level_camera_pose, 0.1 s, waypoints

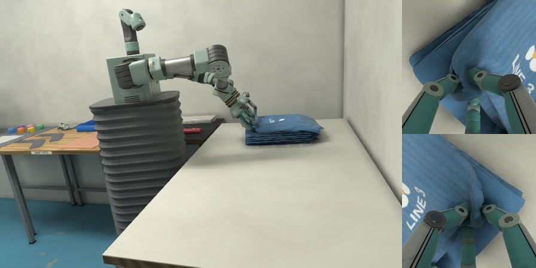R 218 377 1396, 59 80 -11, -79 60 16, 7, tips 0 -3 147, 4 14 148, -16 8 142. L 254 376 1566, 59 80 -13, 78 -60 -17, 10, tips 0 6 146, -2 -11 146, -22 -4 142. Base. Camera 471, -3 27 96, 99 12 0
R555594599559580489421560516007t500500500i500500500m500500500 L564594642559580487578440483010t500500500i500500500m500500500 B500500500

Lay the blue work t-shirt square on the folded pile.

R551596599556582489420557516021t500526482i470472472m517492490 L560596643556582488580443484017t500478485i475527473m522504489
